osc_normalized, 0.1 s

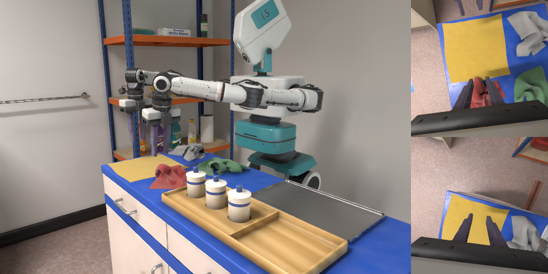R 591 -219 100, 1 -1 -100, -99 -12 -1, 40. L 602 -9 90, -1 -19 -98, -100 3 1, 36. Base. Camera 1115 934 404, -59 -77 -24, -79 61 -1

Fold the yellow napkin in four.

[0.007, -0.003, -0.034, 0.005, 0.007, -0.086, 0.38, -0.002, -0.027, -0.009, -0.021, 0.012, 0.006, 0.39, 0.000, 0.000, 0.000]
